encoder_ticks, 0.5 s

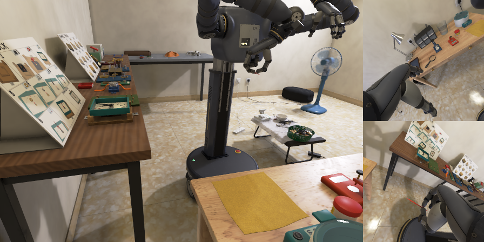R joints 118 27 -123 100 -70 106 -4, 466 -213 1012, 0 0 -100, -42 -91 0, 0, tips 17 35 106, 19 53 108, 6 43 68, -10 41 61, -21 39 55. L joints 105 52 -67 134 84 -103 79, 406 166 1152, 0 0 -100, -100 0 0, 96, tips 15 12 123, 21 -106 124, 4 -106 125, -13 -107 122, -28 -104 102. Torso joints 680. Base. Camera 1127 -757 1166, -86 32 -40, 35 94 2
3392,2356,653,3188,1257,3249,2008,0,17,35,106,19,53,108,6,43,68,-10,41,61,-21,39,55,3245,2638,1283,3571,3003,877,2942,96,15,12,123,21,-106,124,4,-106,125,-13,-107,122,-28,-104,102,680,0,0,2048

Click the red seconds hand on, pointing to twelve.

3393,2360,652,3191,1256,3248,2007,0,18,38,105,20,51,106,6,43,68,-10,41,61,-20,39,56,3246,2634,1282,3569,3002,876,2944,96,15,12,123,21,-106,124,4,-106,125,-13,-107,122,-28,-104,102,680,60,-7,1892
